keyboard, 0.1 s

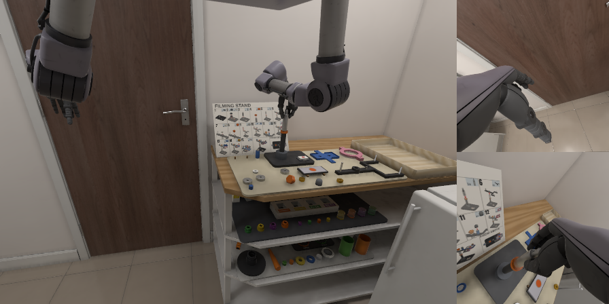R 275 226 1002, 0 100 0, 86 0 51, 20, tips 14 28 124, 22 62 126, 5 63 126, -12 43 56, -28 40 51. L -599 198 806, 0 100 0, 44 0 -90, 96, tips 15 12 123, 26 -105 124, 5 -106 125, -16 -106 122, -40 -102 103. Base. Camera 471, 0 38 92, 100 -1 0

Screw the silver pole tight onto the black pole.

R> a1 q11
